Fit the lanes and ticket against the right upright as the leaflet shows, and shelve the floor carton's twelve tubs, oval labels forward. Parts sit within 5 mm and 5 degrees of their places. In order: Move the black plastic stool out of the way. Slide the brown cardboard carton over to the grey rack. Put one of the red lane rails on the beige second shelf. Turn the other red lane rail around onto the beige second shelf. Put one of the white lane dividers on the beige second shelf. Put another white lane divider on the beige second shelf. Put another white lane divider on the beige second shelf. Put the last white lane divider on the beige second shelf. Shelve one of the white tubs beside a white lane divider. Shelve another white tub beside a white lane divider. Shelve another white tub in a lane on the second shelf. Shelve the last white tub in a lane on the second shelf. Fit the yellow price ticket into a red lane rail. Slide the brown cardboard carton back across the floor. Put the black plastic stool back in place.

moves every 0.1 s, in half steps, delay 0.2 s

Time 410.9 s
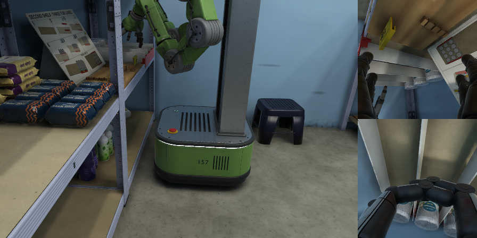C523 R435560685468592521498522402000t518527596i518497620m482554647r482446647e499556637 L437557600457578546417487445126t518574647i518426647m482426647r482574647e501565535

R587500538481566531500
R590504537479564530500
R595518531478564526500
R601534520475562516500
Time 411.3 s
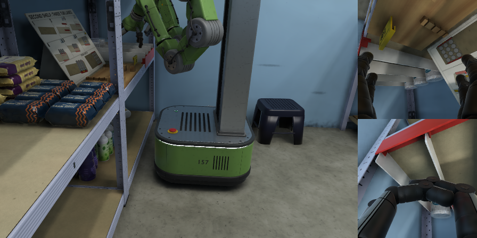C523 R453560693460587528450504414000t518527596i518497620m482554647r482446647e508564636 L437557600457578546417487445126t518574647i518426647m482426647r482574647e501565535

R600560499476554499500
R593584481475544483500
R586596468475536473500
R584600464477532467500
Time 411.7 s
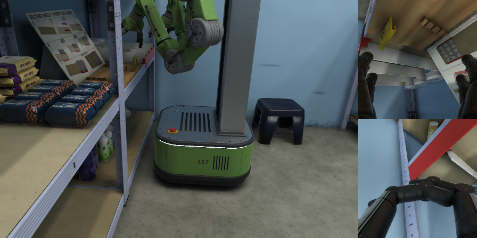C523 R473567698462588530419484444000t518527596i518497620m482554647r482446647e514569630 L437557600457578546417487445126t518574647i518426647m482426647r482574647e501565535

R582602463481530465500
R579604463483530466500
R578606462483534469500
R574610461487540475500
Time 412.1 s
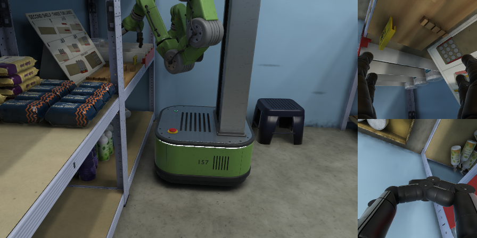C523 R492588691488597522406495467000t518527596i518497620m482554647r482446647e519571617 L437557600457578546417487445126t518574647i518426647m482426647r482574647e501565535

R565614462491546483500
R557618463495552491500
R549620463497558498500
R543624465501564506500
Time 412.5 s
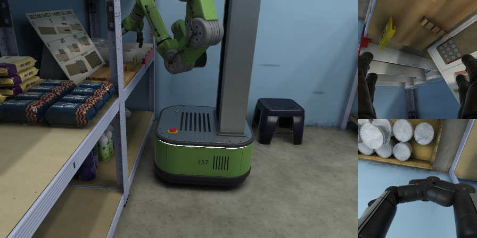C523 R508612683510599512401510495000t518527596i518497620m482554647r482446647e522575606 L437557600457578546417487445126t518574647i518426647m482426647r482574647e501565535

R537626465501568511500
R533626465502570514500
R533626465502572514500
R530624465500570513500
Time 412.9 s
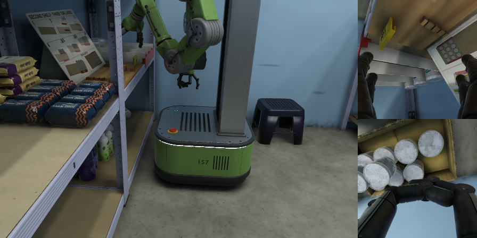C523 R517638675511599505409508540000t518527596i518497620m482554647r482446647e520575596 L437557600457578546417487445126t518574647i518426647m482426647r482574647e501565535

R526608470500562510500
R522588474501552508500
R516562482501538506500
R510540490500524503500
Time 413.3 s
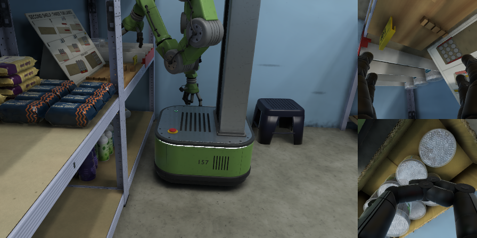C523 R523664668503600500438502579000t518527596i518497620m482554647r482446647e513576596 L437557600457578546417487445126t518574647i518426647m482426647r482574647e501565535

R505520494
hold
R500498500500500500500
hold
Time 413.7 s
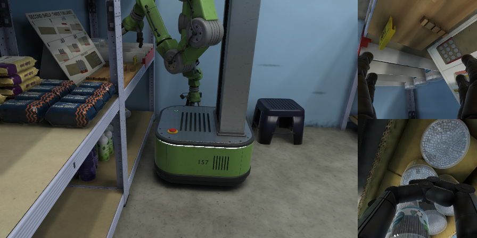C523 R526674665500600499455501589000t518527596i518497620m482554647r482446647e511577599 L437557600457578546417487445126t518574647i518426647m482426647r482574647e501565535

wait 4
R499500502
hold
hold
hold
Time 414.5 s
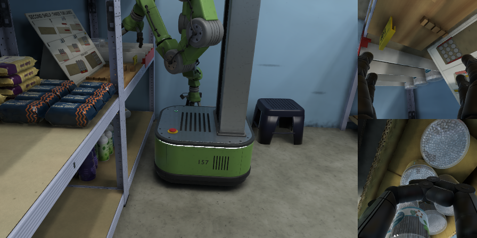C523 R526674666500600499455501589000t518527596i518497620m482554647r482446647e511577599 L437557600457578546417487445126t518574647i518426647m482426647r482574647e501565535

R502512501
R500526503
R499530504502500501500
R499530504
R499534502
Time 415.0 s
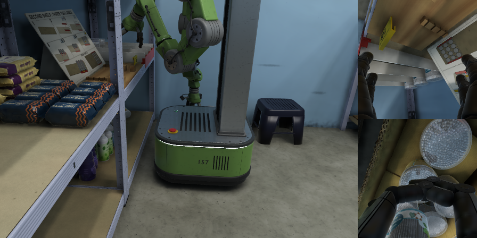C523 R526677666500600499455501589000t518527596i518497620m482554647r482446647e511577600 L437557600457578546417487445126t518574647i518426647m482426647r482574647e501565535

R500536500
R500532500
R500524500
R500514500
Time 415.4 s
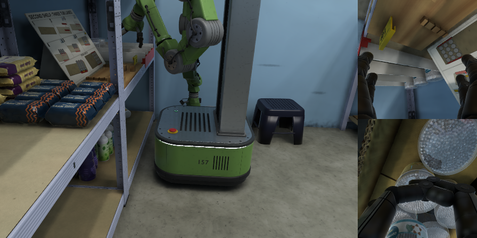C523 R525684667500600500455500589000t518527596i518497620m482554647r482446647e512578604 L437557600457578546417487445126t518574647i518426647m482426647r482574647e501565535

R500506500
R500502500
hold
hold
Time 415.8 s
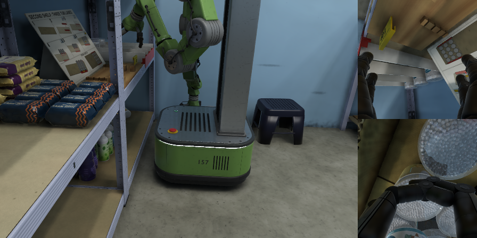C523 R526688667500600500455500589000t518527596i518497620m482554647r482446647e513579607 L437557600457578546417487445126t518574647i518426647m482426647r482574647e501565535

hold
Rm500483500r500517500
hold
Rm500483500r500517500
Rm500483500r500517500
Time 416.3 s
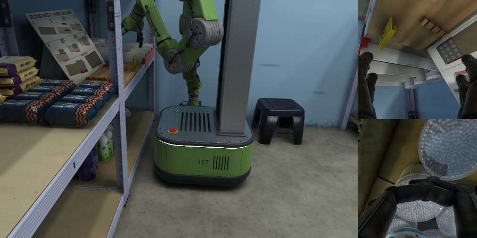C523 R525688667500600500455500589000t518527596i518497620m482552647r482448647e513579607 L437557600457578546417487445126t518574647i518426647m482426647r482574647e501565535

hold
hold
Rt500501504
hold
Rm500484499
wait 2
R500462500
R500420500
R500386500
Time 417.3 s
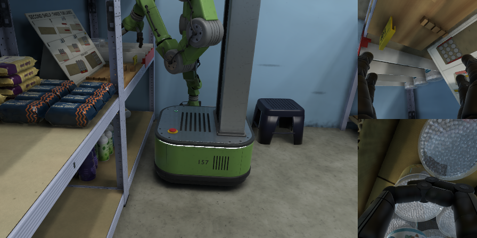C523 R525687667500600500455500589000t518526596i518496618m482549647r482451647e513579607 L437557600457578546417487445126t518574647i518426647m482426647r482574647e501565535

R500368500
R502358501
R498360503500496500500
R487368513500482500500
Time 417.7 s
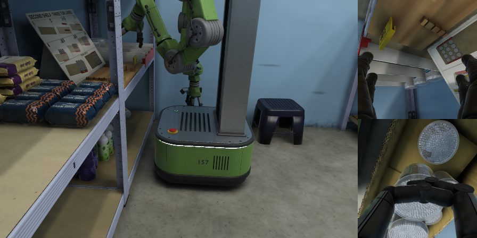C523 R525662667500600501455499589000t518526596i518496618m482549647r482451647e510576596 L437557600457578546417487445126t518574647i518426647m482426647r482574647e501565535

R475382526503466500500
R460406542506446499500
R449428552507432501500
R446440557508426499500
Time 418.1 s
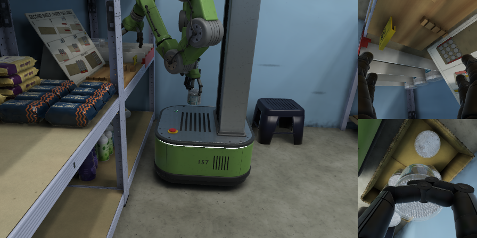C523 R522636670500600503440498580000t518527596i518496618m482549647r482451647e512573592 L437557600457578546417487445126t518574647i518426647m482426647r482574647e501565535

R447442555511426499500
R447440552511426499500
R446434549513426500500
R448428543514426501500
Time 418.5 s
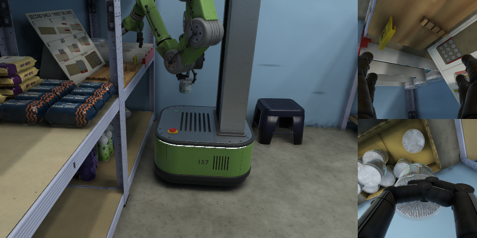C523 R510623682498600510407495537000t518527596i518496619m482549647r482451647e518575599 L437557600457578546417487445126t518574647i518426647m482426647r482574647e501565535

R450420535516428502500
R451408527521430506500
R454398520524430508500
R457386507527432514500e494494524
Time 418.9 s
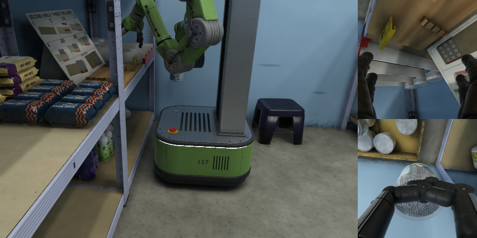C523 R499607691490598518402493484000t518527596i518496618m482549647r482451647e519576609 L437557600457578546417487445126t518574647i518426647m482426647r482574647e501565535

R460380496531436516500e492490519
R461372492536440518500
R460368489539442518500
R460370486542444518500
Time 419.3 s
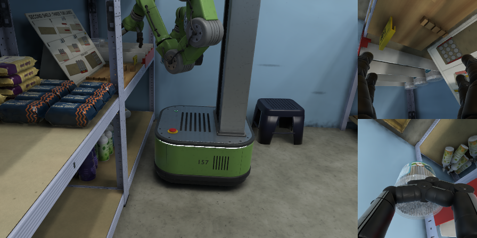C523 R489582692470591529422493438000t518526596i518496619m482549647r482451647e518574615 L437557600457578546417487445126t518574647i518426647m482426647r482574647e501565535

R459372488545446514500
R442388496543444503500
R421410504540444488500
R396448516528446471500
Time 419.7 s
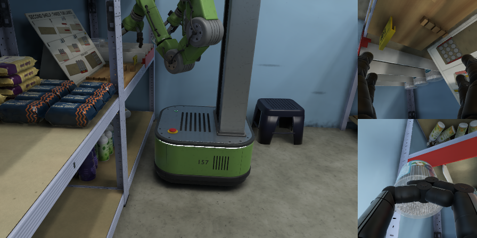C523 R479555690447576538453511412000t518527596i518496618m482549647r482451647e517570620 L437557600457578546417487445126t518574647i518426647m482426647r482574647e502564535

R381480526518448458500
R378498529511450453500
R385506527507454455500
R388510527503454457500
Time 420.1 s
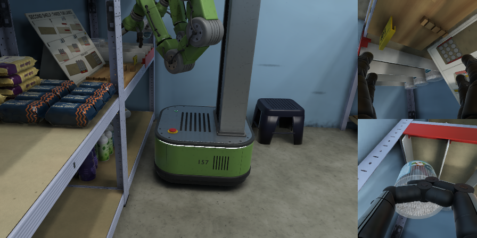C523 R456546694452583530497533405000t518526596i518496619m482549647r482451647e511558634 L437557600457578546417486445126t518574647i518426647m482426647r482574647e502564535

R391510526501454460500
R392510528498454463500e406432559 Le500502500
R395510527496454466500
R396510526493454469500
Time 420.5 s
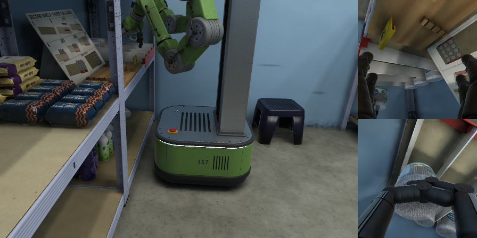C523 R433549699473595517540527412000t518527596i518496618m482549647r482451647e495539645 L437557600457578546417486445126t518574647i518426647m482426647r482574647e502564535

R403510523491456473500
R413506521491460475500
R436504516494470482500
R459502511496480492500
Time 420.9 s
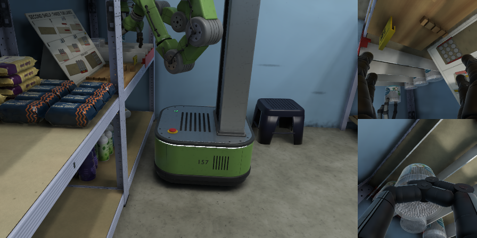C523 R412552704493600504571507430000t518526596i518496619m482549647r482451647e474523657 L437557600457578546418486445126t518574647i518426647m482426647r482574647e502564535

R481500505498490499500
R493498502500496500500
hold
R503500500
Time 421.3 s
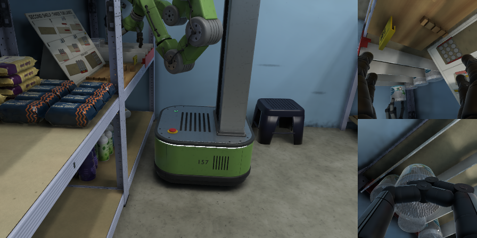C523 R404552706500600500580500440000t518527596i518496618m482549647r482451647e463514663 L437557600457578546417486445126t518574647i518426647m482426647r482574647e502564535

hold
hold
hold
hold
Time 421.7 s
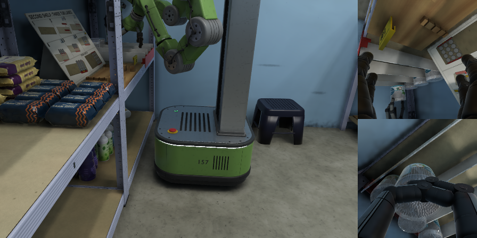C523 R404552706500600500580500440000t518526596i518496619m482549647r482451647e463514663 L437557600457578546417487445126t518574647i518426647m482426647r482574647e502564535

hold
hold
R503516500498502503500
R504536501496504505500
R504550501498504503500
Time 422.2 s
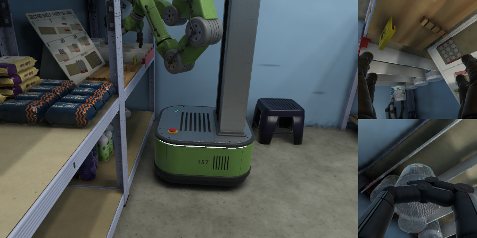C523 R404552706500600500580500440000t518527595i518496618m482549647r482451647e463514663 L437557600457578546417487445126t518574647i518426647m482426647r482574647e502564535

R503550500
R501542498
R498532499
R496520499
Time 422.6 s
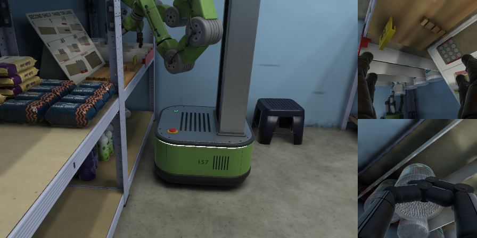C523 R404562706498600498579500438000t518526596i518496619m482549647r482451647e464523663 L437557600457578546417487445126t518574647i518426647m482426647r482574647e502564535

R496512499
R496510499
R498510499
R501508498
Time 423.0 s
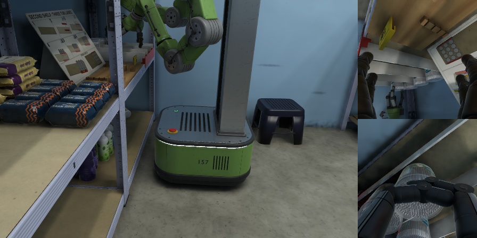C523 R403568706498600498579500438000t518527595i518496618m482549647r482451647e464527663 L437557600457578546417487445126t518574647i518426647m482426647r482574647e502564535

R501504498
R501502498
hold
hold
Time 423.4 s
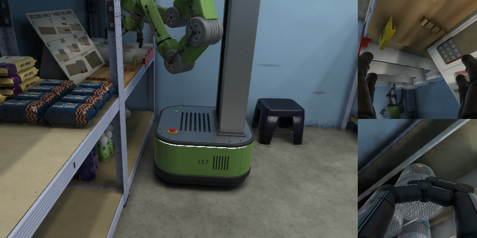C523 R403570706498600498579500438000t518527596i518496619m482549647r482451647e464528663 L437557600457578546417487445126t518574647i518426647m482426647r482574647e502564535

Rt500503507i500492490m500508500r500491500
Rm500511499r500489499
Rt500503508m500513498r500487498
Rt500502508m500506499r500495499
Rt500501506i500491491m500498501r500502500
Rt500500505i500491491m500495501r500505501
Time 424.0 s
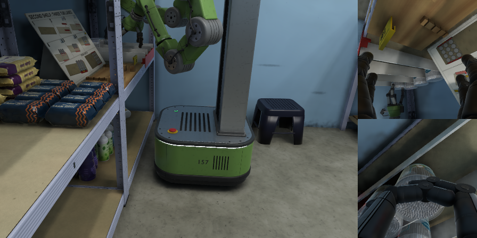C523 R403571706498600498579500438000t518528596i518498619m482559646r482440646e464528663 L437557600457578546417487445126t518574647i518426647m482426647r482574647e502564535

Rt500500504m500495501
Rt500500503i500491491r500503500
hold
Rt500500503m500499500
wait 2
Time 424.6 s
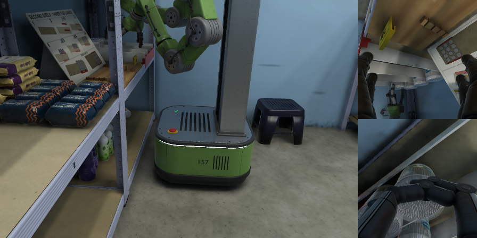C523 R403571706498600498579500438000t518527596i518498620m482555647r482446647e464528663 L437557600457578546417487445126t518574647i518426647m482426647r482574647e502564535

Rt500501504i500491491
Ri500491491
R502496497
hold
Rt500501503
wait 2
R504470498
R512446494502502504500
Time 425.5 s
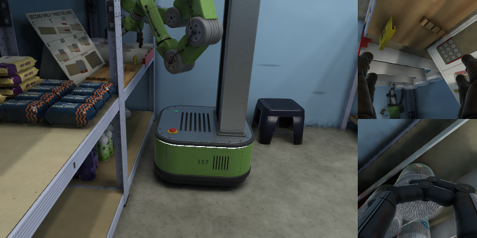C523 R403570706498600498579500438000t518527596i518497620m482554647r482446647e464528663 L437557600457578546417487445126t518574647i518426647m482426647r482574647e502564535

R542452485503508512500e546498477 Le500502500
R572478473505514519500e579538460
R591490464506518525500e597562447
R598494462505520526500
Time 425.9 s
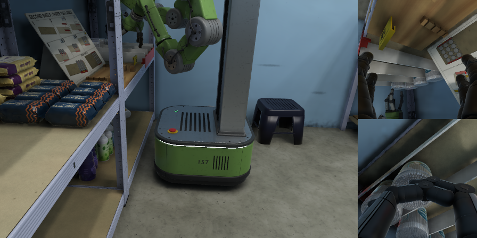C523 R407563705493600499577505436000t518527596i518497620m482554647r482446647e468527661 L437557600457578546417487445126t518574647i518426647m482426647r482574647e502565535

R602494460503518528500
R604496461502518527500
R604496461501518528500
R608496460499520530500
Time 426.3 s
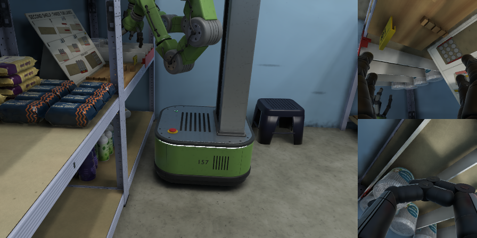C523 R426561698473596507565523427000t518527596i518497620m482554647r482446647e490541649 L437557600457578546417487445126t518574647i518426647m482426647r482574647e501565535

R620498454500520533500
R631500450497522536500
R634506452496520535500
R624524465492518524500e521530398 Le500498500
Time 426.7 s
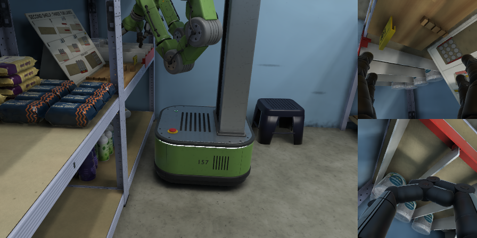C523 R449560690453587513546538420000t518527596i518497620m482554647r482446647e511555633 L437557600457578546417487445126t518574647i518426647m482426647r482574647e501565535

R607558487489514504500
R588588510485510483500
R571606530482508468500
R560616537482506461500
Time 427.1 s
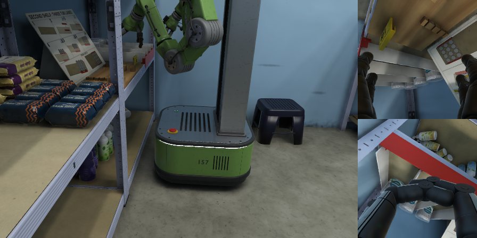C523 R475565683440578518528541413000t518527596i518497620m482554647r482446647e518563612 L437557600457578546417487445126t518574647i518426647m482426647r482574647e501565535

R556618539485504458500
R556620536486506459500
R553622529487508462500
R551626517489510466500
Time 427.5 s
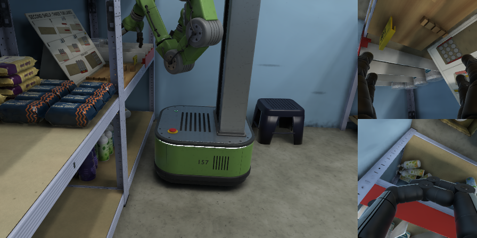C523 R489589690462592509532523408000t518527596i518497620m482554647r482446647e517562614 L437557600457578546417487445126t518574647i518426647m482426647r482574647e501565535

R544628499491510470500
R539630482494512475500
R531628466496514482500
R527626452499516489500
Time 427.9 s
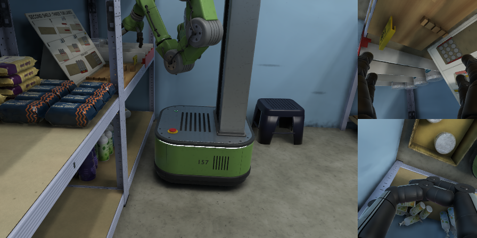C523 R500615694485599501530506405000t518527596i518497620m482554647r482446647e517567618 L437557600457578546417487445126t518574647i518426647m482426647r482574647e501565535

R523624447501516493500
R521624443501518493500
R521624440501518493500
R519616444501516496500
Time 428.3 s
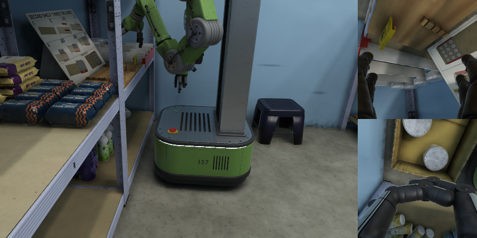C523 R506642685495600500520501402000t518527596i518497620m482554647r482446647e518572609 L437557600457578546417487445126t518574647i518426647m482426647r482574647e501565535

R517600452502514497500
R514578463502510497500
R508554473501506498500
R505530484501504498500
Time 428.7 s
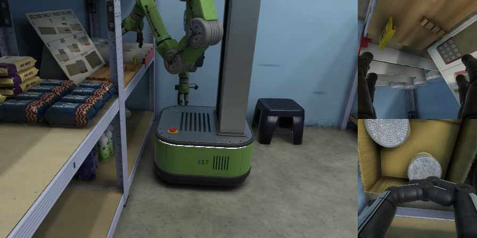C523 R510666674498600500508500400000t518527596i518497620m482554647r482446647e519574604 L437557600457578546417487445126t518574647i518426647m482426647r482574647e501565535

R503512492
hold
R500500500
hold
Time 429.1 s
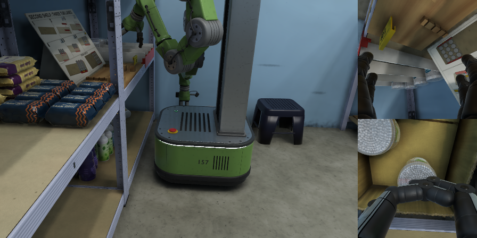C523 R511674671500600500505500400000t518527596i518497620m482554647r482446647e519575603 L437557600457578546417487445126t518574647i518426647m482426647r482574647e501565535

hold
hold
R499500502
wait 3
R500502503500484500500
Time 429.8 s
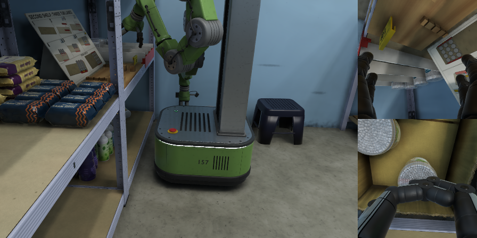C523 R511674671500600500505500400000t518527596i518497620m482554647r482446647e519575603 L437557600457578546417487445126t518574647i518426647m482426647r482574647e501565535

R499506504500468500500
R499506507500454500500
R498506509500444500500
R498508509500440500500
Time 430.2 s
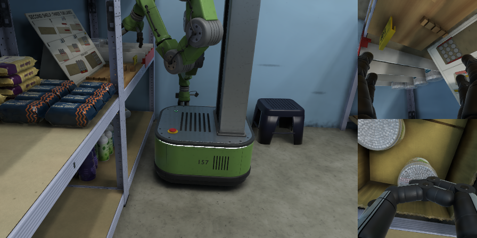C523 R511675671500600500520500402000t518527596i518497620m482554647r482446647e519575604 L437557600457578546417487445126t518574647i518426647m482426647r482574647e501565535

R500508510500440500500
R501506508500448500500
R499504507500458500500
R499504504500470500500
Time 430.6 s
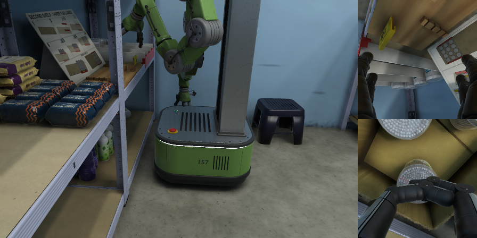C523 R511677673500600500560500420000t518527596i518497620m482554647r482446647e518576607 L437557600457578546417487445126t518574647i518426647m482426647r482574647e501565535

R499504502500480500500
R499510502500490500500
R499520502
R500530500
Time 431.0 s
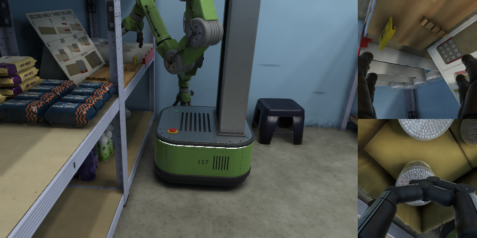C523 R511678674500600499575499434000t518527596i518497620m482554647r482446647e518576609 L437557600457578546417487445126t518574647i518426647m482426647r482574647e501565535

R501536498
R500532500502500501500
R500524500
R501514498
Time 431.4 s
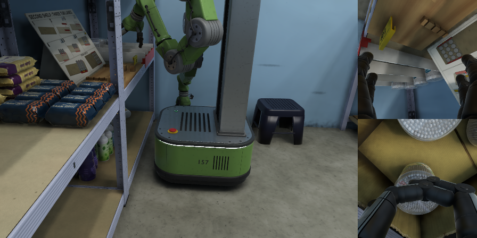C523 R511685674500600499575499434000t518527596i518497620m482554647r482446647e518577612 L437557600457578546417487445126t518574647i518426647m482426647r482574647e501565535

R500506500
R500502500
hold
hold
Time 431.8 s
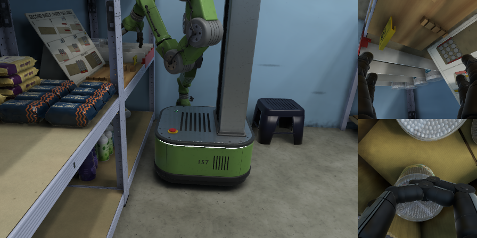C523 R511688674500600500575500434000t518527596i518497620m482554647r482446647e518578614 L437557600457578546417487445126t518574647i518426647m482426647r482574647e501565535

Rm500491500r500508500
Rm500483501r500517501
Rm500483500r500517500
Rm500483500r500517500
hold
